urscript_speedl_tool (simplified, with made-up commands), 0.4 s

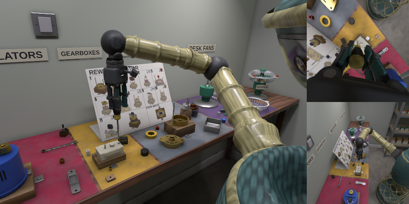R -133 268 678, 3 100 -1, -46 1 -89, 31. Camera 518, 1 35 93, 100 -2 0

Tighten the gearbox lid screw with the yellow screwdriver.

speedl(in_tool([-0.001, -0.005, -0.001, 0.02, -0.01, -0.66]), a=5)
rq_move(204)
